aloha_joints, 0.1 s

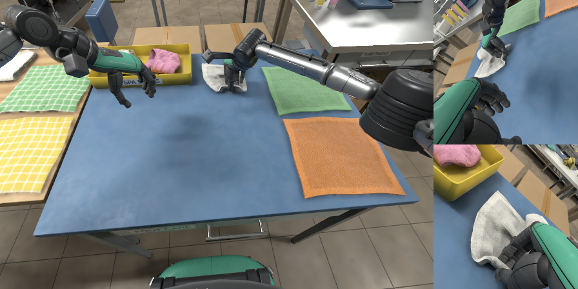R joints 81 22 -83 60 52 -52 42, 696 -101 817, 0 0 -100, 99 10 0, 5, tips 14 36 125, 19 57 126, 3 54 126, -13 49 122, -28 50 109. L joints 66 54 -54 103 82 -66 -14, 533 156 924, 0 -1 -100, -58 81 -1, 46, tips 15 -17 124, 21 -78 125, 4 -77 125, -12 -78 121, -28 -81 109. Torso joints 227. Base. Head -5 47. Camera 139 -6 1266, 57 -5 -82, -8 -100 1
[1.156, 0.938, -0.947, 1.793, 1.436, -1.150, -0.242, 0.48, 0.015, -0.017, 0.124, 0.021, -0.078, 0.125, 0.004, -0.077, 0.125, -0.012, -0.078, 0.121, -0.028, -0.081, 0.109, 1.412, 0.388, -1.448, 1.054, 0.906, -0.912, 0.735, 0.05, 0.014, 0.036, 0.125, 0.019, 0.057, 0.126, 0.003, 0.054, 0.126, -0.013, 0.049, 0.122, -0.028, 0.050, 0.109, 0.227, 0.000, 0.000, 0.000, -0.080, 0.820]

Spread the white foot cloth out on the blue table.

[1.157, 0.936, -0.947, 1.791, 1.436, -1.150, -0.243, 0.48, 0.015, -0.016, 0.124, 0.021, -0.078, 0.126, 0.004, -0.077, 0.125, -0.012, -0.078, 0.121, -0.028, -0.081, 0.109, 1.408, 0.386, -1.449, 1.048, 0.909, -0.910, 0.732, 0.00, 0.020, 0.076, 0.103, 0.019, 0.035, 0.115, 0.005, 0.042, 0.120, -0.013, 0.048, 0.122, -0.028, 0.051, 0.109, 0.227, 0.000, 0.000, 0.000, -0.080, 0.820]
